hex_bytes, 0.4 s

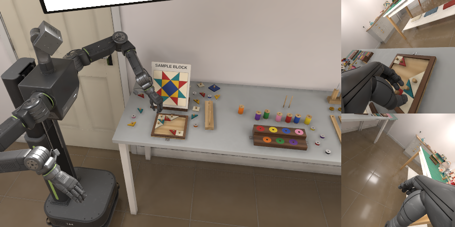R -389 980 678, 0 100 0, 93 0 -35, 81, tips 13 -10 103, 18 89 104, 3 90 105, -11 90 102, -24 88 86. L -95 1113 1336, 0 100 0, -80 0 60, 17, tips 13 -25 104, 20 -54 106, 5 -54 106, -8 -34 55, -17 -33 50. Base. Camera 1200, -1 65 76, 100 1 0

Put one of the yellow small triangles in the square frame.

8047FF7FE800800800000800800800800800800800800800800800800800800800665C987FD8198024A1C8D800800800800800800800800800800800800800800800800800800
